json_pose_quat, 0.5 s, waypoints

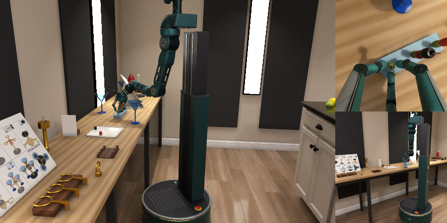R 334 -409 66, 19 -34 -92, -98 -16 -14, 25, tips 0 -21 153, 19 11 153, -17 10 152. Base. Camera 775 1612 593, -38 -89 -25, -92 39 1
{"arm": {"position": [0.334, -0.409, 0.066], "rotation": [0.070, 0.738, -0.644, 0.187], "gripper": 0.025, "thumb": [0.000, -0.021, 0.153], "index": [0.019, 0.011, 0.153], "middle": [-0.017, 0.010, 0.152]}, "base": [0.000, 0.000, 0.000]}

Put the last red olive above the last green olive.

{"arm": {"position": [0.339, -0.401, 0.155], "rotation": [0.076, 0.740, -0.642, 0.186], "gripper": 0.028, "middle": [-0.019, 0.011, 0.152]}}
